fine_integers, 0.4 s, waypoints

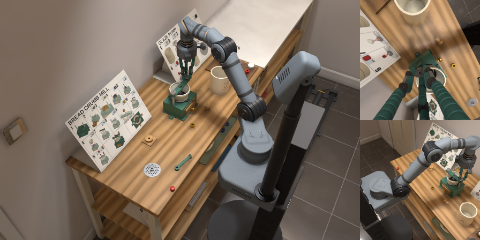R 559 -262 186, 0 0 -100, -100 -9 0, 25. Base. Camera -157 994 1423, 35 -58 -74, -86 -52 0
55936,-26153,18571,23219,-21126,-59,2541,0,0,0

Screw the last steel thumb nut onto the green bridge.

55886,-26096,17558,20981,-23333,-17,1566,-1,-14,0
